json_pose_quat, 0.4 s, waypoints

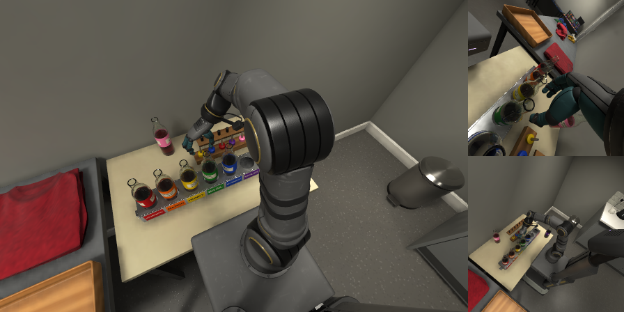R 388 61 224, 0 0 -100, 2 100 0, 47, tips 13 8 104, 18 68 105, 3 68 106. Base. Camera 3 128 733, 51 -24 -83, -43 -90 0
{"arm": {"position": [0.388, 0.061, 0.224], "rotation": [0.002, 0.010, 1.000, -0.001], "gripper": 0.047, "thumb": [0.013, 0.008, 0.104], "index": [0.018, 0.068, 0.105], "middle": [0.003, 0.068, 0.106]}, "base": [0.000, 0.000, 0.000]}

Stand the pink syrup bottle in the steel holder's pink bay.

{"arm": {"position": [0.527, 0.132, 0.240], "rotation": [-0.001, 0.122, 0.992, -0.001], "thumb": [0.012, 0.010, 0.105], "middle": [0.003, 0.069, 0.106]}}
